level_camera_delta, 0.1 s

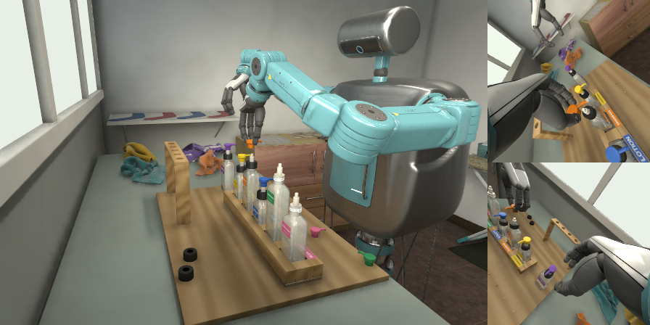R -19 135 1145, 12 98 -16, -79 0 -61, 44, tips 15 17 124, 24 77 125, 6 76 126. L 25 180 855, 0 100 0, 43 0 -90, 18, tips 16 -29 124, 23 -61 125, 6 -63 125. Base. Camera 447, 0 28 96, 100 -2 0

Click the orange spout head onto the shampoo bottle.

R500500500500500500499t500500500m500500500 L501495512500509500485t501487496i499507498m500505498 B500500500
